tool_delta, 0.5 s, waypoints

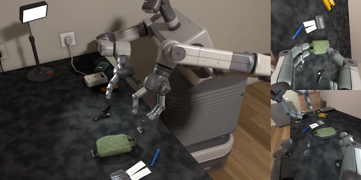R -40 629 876, 9 38 -92, -100 3 -9, 126, tips 0 -75 146, 12 74 147, -12 74 147. L 31 603 718, -37 84 -39, -88 -46 -14, 47, tips 0 39 146, 12 -25 147, -12 -25 147. Camera 765, 0 57 82, 100 0 0

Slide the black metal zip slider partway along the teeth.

R500500500500500500500t500500500i500500500m500500500 L489549543509496460474t500484499i500509499m500509499
